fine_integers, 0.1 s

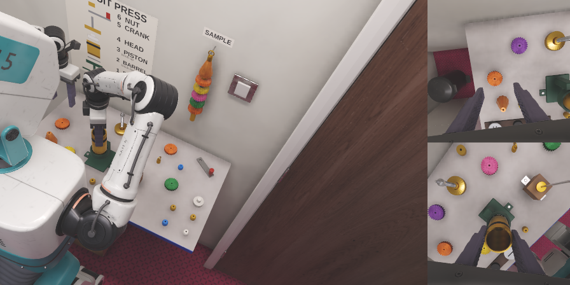R 397 -13 150, 0 0 -100, -85 -52 0, 50. L 481 185 148, 0 0 -100, 1 -100 0, 62. Base. Camera -226 -420 1091, 65 3 -76, 33 -91 24
39706,-1298,14959,-27409,15308,50,4961,48096,18458,14807,-31406,-156,20,6248,0,0,0

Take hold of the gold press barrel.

39678,-1403,14965,-23082,21268,41,3913,48104,18440,14797,-31405,-154,20,6248,-10,-1,0
